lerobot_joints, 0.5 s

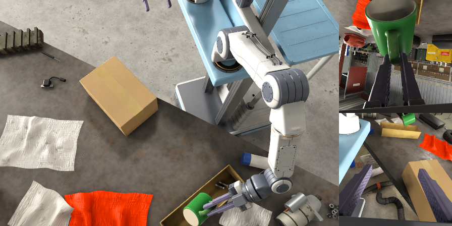R joints 23 0 144 56 81 22, 496 -60 363, 0 89 -45, 98 8 16, 80. L joints 85 52 91 82 61 -124, 540 693 206, 88 11 -46, -23 95 -22, 14. Torso joints 909. Camera 661 649 1066, -10 -35 -93, -96 29 0
{"right_j1.pos": 23.1, "right_j2.pos": 0.1, "right_j3.pos": 144.2, "right_j4.pos": 56.2, "right_j5.pos": 80.8, "right_j6.pos": 22.5, "right_grip.pos": 100, "left_j1.pos": 84.6, "left_j2.pos": 52.5, "left_j3.pos": 91.1, "left_j4.pos": 82.0, "left_j5.pos": 61.2, "left_j6.pos": -124.0, "left_grip.pos": 17, "t1.pos": 909.4}

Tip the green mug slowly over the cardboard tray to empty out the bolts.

{"right_j1.pos": 23.1, "right_j2.pos": 0.1, "right_j3.pos": 144.2, "right_j4.pos": 56.2, "right_j5.pos": 80.8, "right_j6.pos": 22.4, "right_grip.pos": 100, "left_j1.pos": 85.4, "left_j2.pos": 52.9, "left_j3.pos": 91.8, "left_j4.pos": 83.5, "left_j5.pos": 62.9, "left_j6.pos": -126.4, "left_grip.pos": 0, "t1.pos": 909.4}
